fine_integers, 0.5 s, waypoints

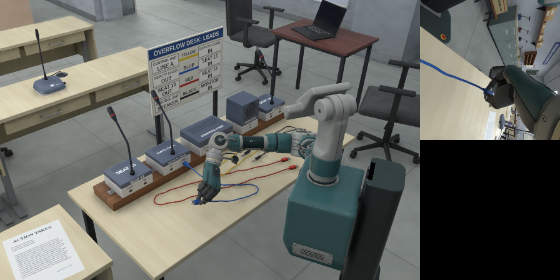R 476 -161 104, 45 43 -79, -70 71 -1, 0, tips 13 35 123, 16 56 125, 6 44 69, -10 40 60, -21 40 55. Base. Camera -28 891 1128, 34 -77 -55, -91 -41 0
47562,-16115,10428,-9564,23139,3143,15,1350,3458,12340,1615,5581,12455,599,4365,6851,-959,4030,6030,-2106,3954,5458,0,0,0

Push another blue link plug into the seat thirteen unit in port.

52735,-16117,10748,-4892,24287,1572,0,1856,5731,11421,2087,3358,11415,601,4370,6431,-1005,4168,5670,-2125,4112,5124,12,-6,-4
